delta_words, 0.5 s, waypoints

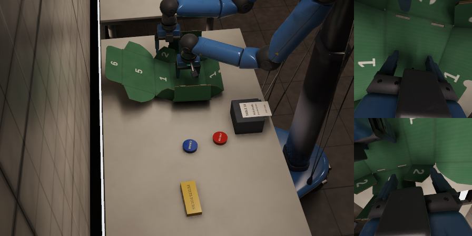R -40 1318 1553, -2 100 0, -100 -2 -6, 89. L 42 1381 1463, -2 97 24, 100 0 7, 74. Base. Camera 2299, 0 75 66, 100 0 0

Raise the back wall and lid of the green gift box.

R right 55 up 7 near 11 cw 14 tipright 2 close 2 L right 1 down 14 tipaway 0 open 1 B500500500
